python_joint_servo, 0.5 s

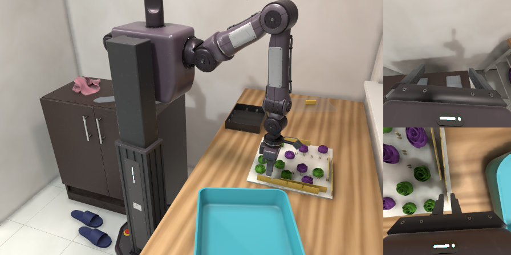R joints 9 126 -100 125 -1 1 -13, 46 -507 66, 0 1 -100, -99 -12 0, 16. L joints 12 -2 7 119 39 -79 -50, 571 344 251, 73 18 -66, 8 -98 -18, 110. Torso joints 754. Base. Camera -956 -776 809, 75 46 -48, 51 -86 -2
right.servo_j([0.161, 2.207, -1.744, 2.176, -0.018, 0.025, -0.228])
right.gripper.move(0.016)
left.servo_j([0.202, -0.028, 0.128, 2.074, 0.676, -1.374, -0.868])
left.gripper.move(0.110)
torso.move(0.754)
base.move(0.000, 0.000, 0.000)

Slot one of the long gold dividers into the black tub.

right.servo_j([0.167, 2.141, -1.748, 2.142, -0.015, -0.005, -0.218])
left.servo_j([0.201, -0.025, 0.124, 2.075, 0.679, -1.374, -0.866])
